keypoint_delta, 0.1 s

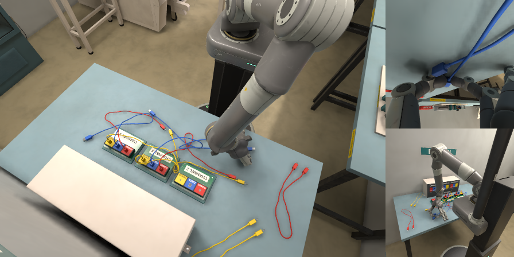R 240 830 361, 52 83 20, -23 -9 97, 7, tips 0 -18 158, 30 120 160, 0 12 160, -30 115 165. Base. Camera 839, 1 87 49, 100 -1 0

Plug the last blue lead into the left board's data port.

R500493500499498506503500492t500502499i500492506m500495498r500494504
